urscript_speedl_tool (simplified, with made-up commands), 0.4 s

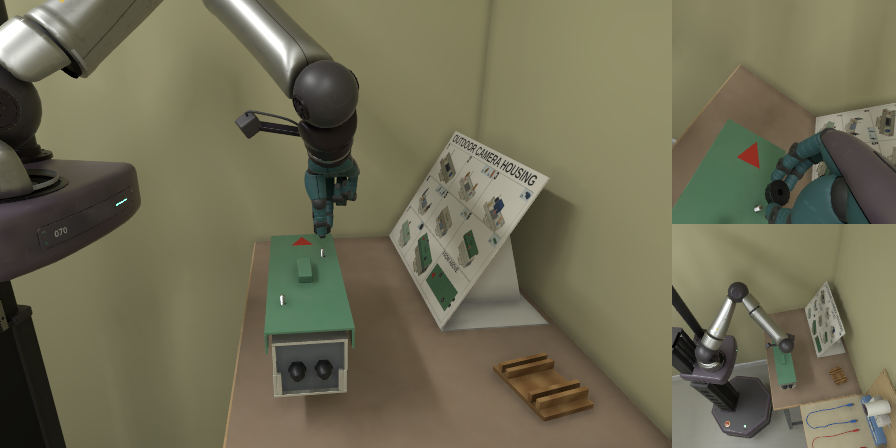R -22 261 686, 0 100 0, 4 0 100, 18, tips 15 30 124, 24 63 125, 7 63 125, -10 42 56, -22 42 51. Base. Camera 455, 0 35 93, 100 0 0

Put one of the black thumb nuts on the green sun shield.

speedl(in_tool([0.000, -0.007, 0.013, -0.01, 0.00, -0.12]), a=5)
rq_move(246)
set_thumb([0.000, 0.000, 0.000])
set_index([0.000, 0.000, 0.000])
set_middle([0.000, 0.000, 0.000])
set_ring([0.000, 0.000, 0.000])
set_little([0.000, 0.000, 0.000])
set_base([0.000, 0.000, 0.000])
